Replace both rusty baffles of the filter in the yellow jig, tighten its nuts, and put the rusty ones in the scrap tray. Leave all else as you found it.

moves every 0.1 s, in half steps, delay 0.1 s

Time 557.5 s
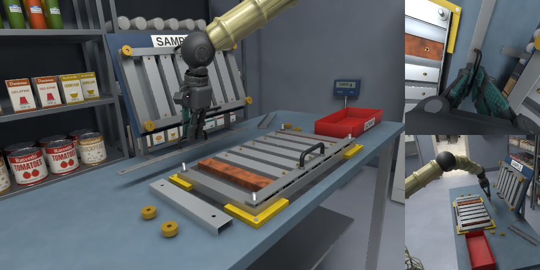C517 R487556425485597519437475574009e605450420

R465536493
R486534498
R496528501e494520505
R502522499
R502514499
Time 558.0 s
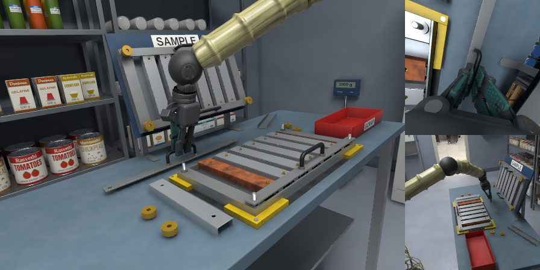C517 R482565424484597520438475574009e600458419

hold
hold
hold
hold
hold
hold
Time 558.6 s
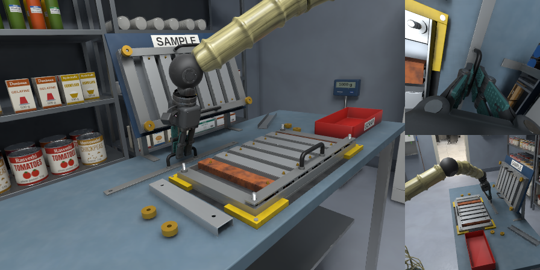C517 R482566424484597520438474574009e600458418

R500500500501500502515
hold
R502498499
hold
R500496500
R500488500
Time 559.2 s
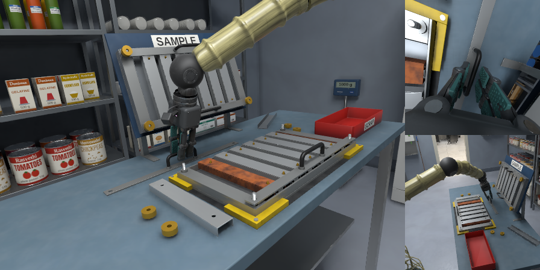C517 R482566424483596520438474574025e600458418

R503476498
R511462495
R526456489
R548458481
R572464470499500498504e553436519
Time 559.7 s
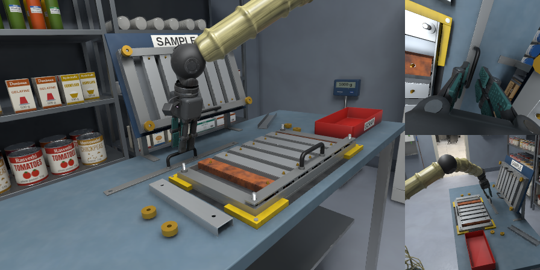C517 R486558422483596520438473574025e605448419

R594474459e561430520
R608482454e567426514
R613486451e566424506
R615486451e567428504
R615486451499500498500e564432500
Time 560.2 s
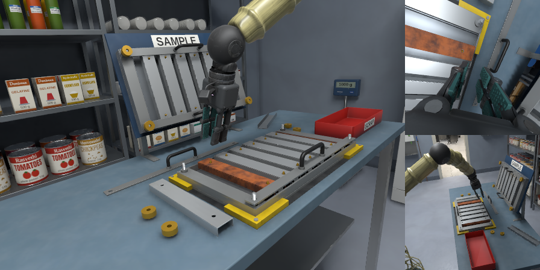C517 R512552411483596520438473574029e622428422

R615486451e562438497
R614486450e561440493
R614486450e561442488
R613486451e559446487
R608488454e557450486
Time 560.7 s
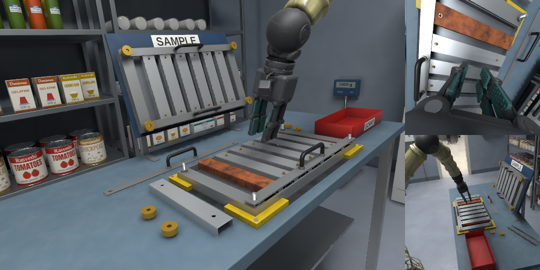C517 R543548399482596520438473573029e639411419

R597490460e551458488
R575492468e540470491
R550494477
R526498489
R509500496
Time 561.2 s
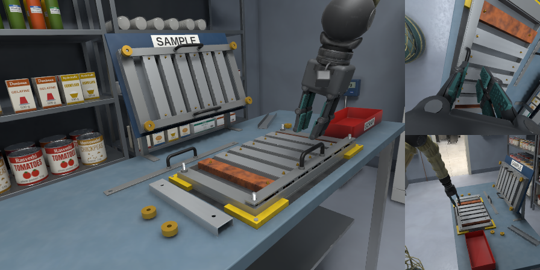C517 R563545390482596520438473573029e648404416

R502500499
hold
hold
R500504500
R500512500
R500522500
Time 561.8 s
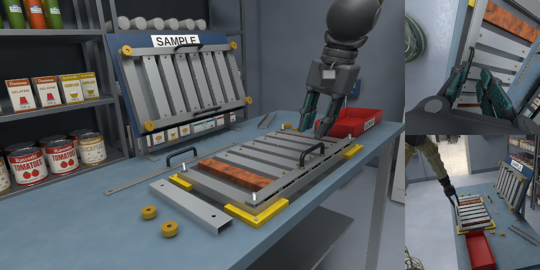C517 R564546390483597520438474574029e648404416

R498530501
R498536501
R500536500e473516500
R500532500
R502526499
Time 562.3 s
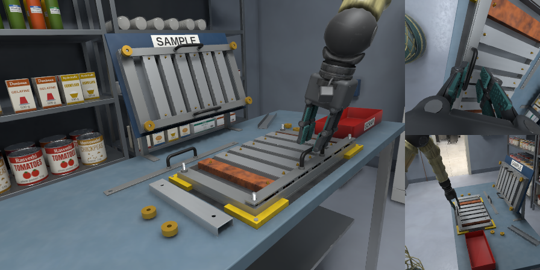C517 R564555390483597520438474574029e641407415

R500518497
R499510498
hold
hold
R502500499500500500472
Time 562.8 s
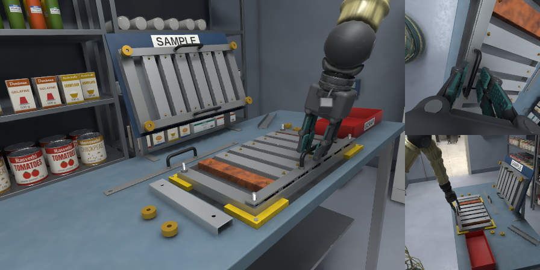C517 R563558390483597520438474574029e639408414

hold
hold
hold
hold
hold
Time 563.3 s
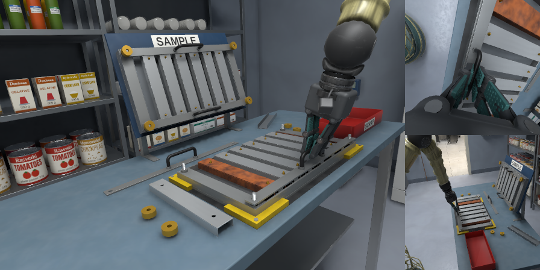C517 R564558390483597520438474574009e639408414

R500492500
R500484500
R499472498
R499460498
R496450501e534488513
R486450505e532494517
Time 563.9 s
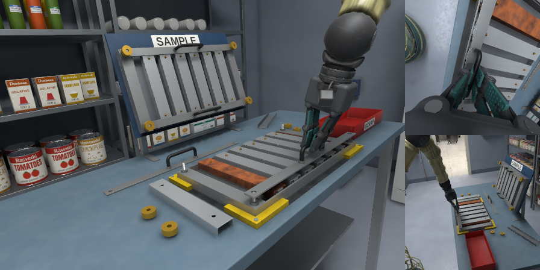C517 R563552390483597520438474574009e644405415

R465462513
R442476519
R418490527
R401498534e452542515
R392504538e444552518
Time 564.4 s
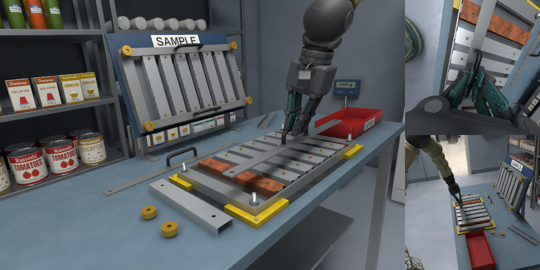C517 R549545395484597520437475574009e640411419

R390506539e442552512
R389506538e439552504
R389504538e440554502
R388504539e438558500
R389506541e439562497
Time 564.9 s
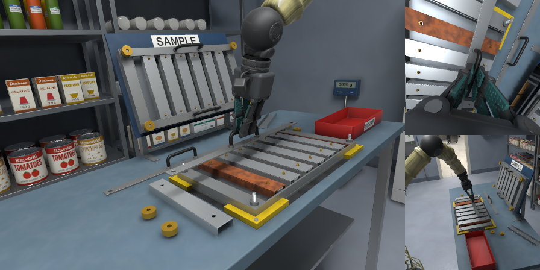C517 R519547406484597519437475574009e623426421

R392514538e437566494
R399520534e436568490
R415532529e442564488
R433542523e450562489
R456548514e463552492
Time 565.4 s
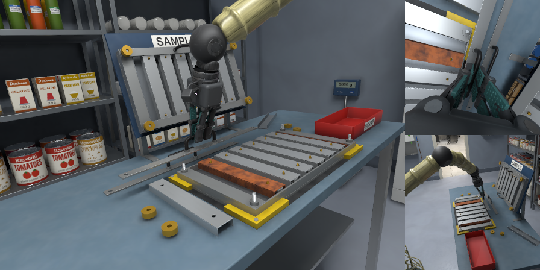C517 R493554415484597519437475574009e607445419

R476546508
R491540501
R497530500
R502520499
R502510499
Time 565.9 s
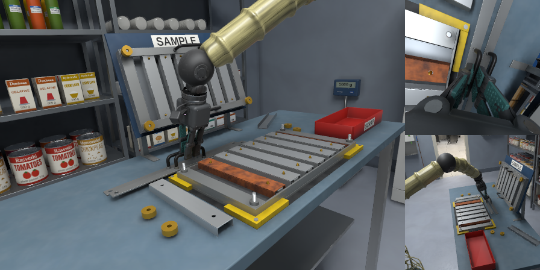C517 R488565417483597520438474574009e603452418

R502504499
hold
hold
hold
R500500500500500500515
hold
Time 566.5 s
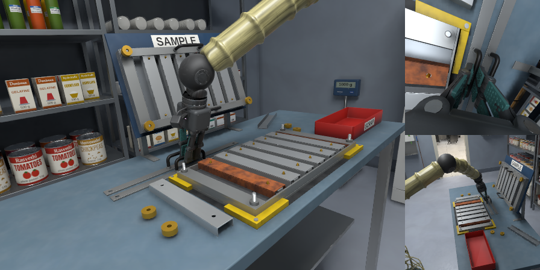C517 R488567417483597520438474574011e602452418

hold
R502500499
R502496499
R502486499
R502476496498504501500
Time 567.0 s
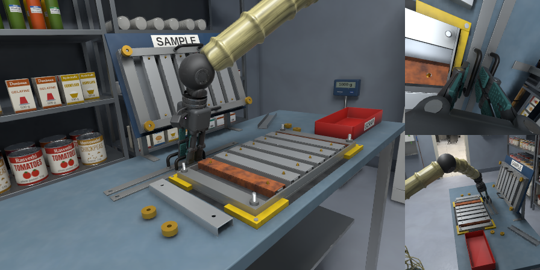C517 R488566417483597520438474574024e603451418

R507464493498510501500
R517460483494526502500e514470499
R530462466485548503500e518462497
R545474453481570504522e518454487
R556484440477588502500
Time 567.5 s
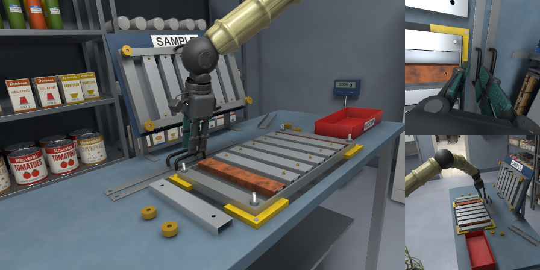C517 R495557410487598516467481592025e607442416

R564494432474600501500
R566496428476606500500
R566496430479604495500e511448460
R559496438483594493500e509458464
R549500448485578493500e508466467
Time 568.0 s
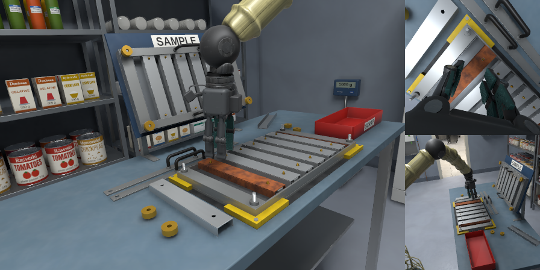C517 R512555393497600504555498583046e610428406

R535500463491556494500e504476475
R521498478495532496500e502486486
R509498491496514498500e501494494
hold
hold
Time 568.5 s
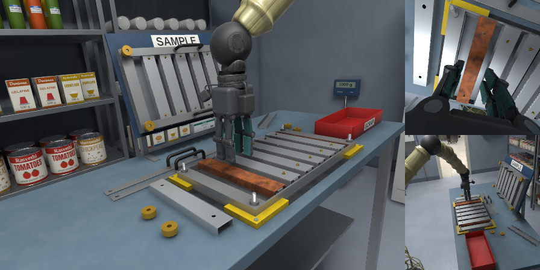C517 R517555388500600500577500564046e611424402

hold
R500506497
R499512498
R499522498
R500530500
